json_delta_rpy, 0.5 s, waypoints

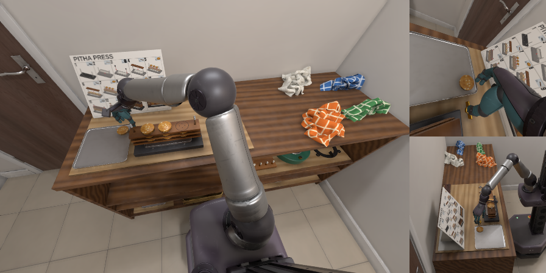R 548 420 83, -1 0 -100, 60 80 0, 63, tips 15 8 125, 24 85 125, 6 85 125, -9 40 66, -22 39 59. Base. Camera 16 142 599, 60 -11 -80, -17 -98 0

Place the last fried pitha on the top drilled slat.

{"arm": {"position": {"x": 9.6, "y": 45.8, "z": -29.1}, "rotation": {"roll": -0.1, "pitch": -0.5, "yaw": 1.3}, "thumb": {"thumb_x": 0.2, "thumb_y": -0.1, "thumb_z": 0.0}, "index": {"index_x": 0.1, "index_y": 0.2, "index_z": 0.0}, "middle": {"middle_x": 0.0, "middle_y": -0.1, "middle_z": 0.0}, "ring": {"ring_x": 0.0, "ring_y": 0.3, "ring_z": -0.3}, "little": {"little_x": 0.2, "little_y": 0.0, "little_z": -0.7}}, "base": {"forward": -0.2, "left": 0.2, "turn_left": 0.0}}
